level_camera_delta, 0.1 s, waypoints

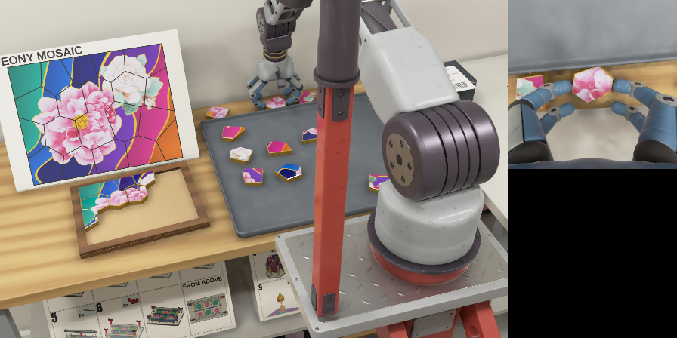R 20 894 1391, -3 99 16, -98 0 -19, 55, tips 19 -35 135, 18 36 135, -18 35 135, -18 -35 135. Base. Camera 903, -2 63 78, 100 4 0

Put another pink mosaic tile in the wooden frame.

R500499500500500500490t500506495i500495495m500495495r500505495 B500500500
